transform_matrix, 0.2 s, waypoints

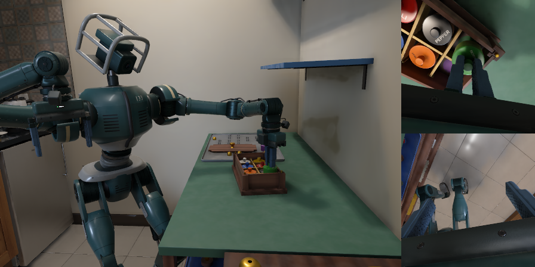R 372 -272 270, 0 0 -100, 0 -100 0, 110. L 518 374 103, 0 -1 -100, 97 -24 0, 14. Base. Camera 1141 -403 443, -78 58 -22, 60 79 -5
right matrix: 1.000 -0.001 0.000 0.372 -0.001 -1.000 0.001 -0.272 0.000 -0.001 -1.000 0.270; gripper: 0.110
left matrix: 0.238 0.971 -0.005 0.518 0.971 -0.238 -0.005 0.374 -0.006 -0.003 -1.000 0.103; gripper: 0.014
base: 0.000 0.000 0.000

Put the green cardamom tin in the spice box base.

left matrix: 0.237 0.971 -0.004 0.518 0.971 -0.237 -0.005 0.374 -0.006 -0.003 -1.000 0.081; gripper: 0.010
